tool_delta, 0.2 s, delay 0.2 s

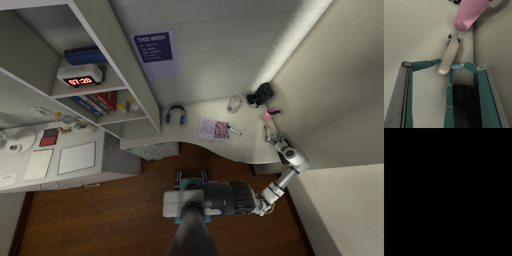R 628 997 325, 7 74 66, 99 1 -12, 23, tips 0 -26 199, 8 11 196, -9 11 197. Base. Camera 1015, -1 93 38, 100 1 0

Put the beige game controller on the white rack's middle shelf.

R526500467500505500485t500531489i497473494m505474493
